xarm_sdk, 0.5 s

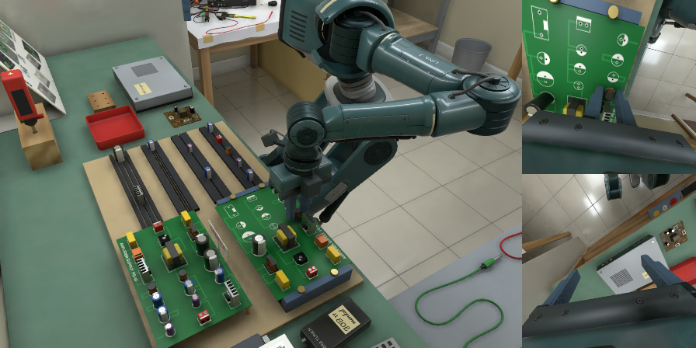R 401 -229 218, 0 0 -100, 0 100 0, 110. L 212 482 58, 0 0 -100, -94 -35 0, 23. Base. Camera 371 1035 656, -12 -74 -66, -99 15 0
right.set_servo_cartesian([400.9, -228.8, 218.0, 180.0, 0.0, 180.0])
right.set_gripper_position(850)
left.set_servo_cartesian([211.9, 481.6, 58.1, -180.0, -0.2, -69.5])
left.set_gripper_position(175)
base.move(0.0, 0.0, 0.0)

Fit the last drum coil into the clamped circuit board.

right.set_servo_cartesian([400.8, -228.9, 218.1, 180.0, 0.0, 180.0])
left.set_servo_cartesian([215.5, 472.2, 85.6, -180.0, -0.2, -69.5])
left.set_gripper_position(206)
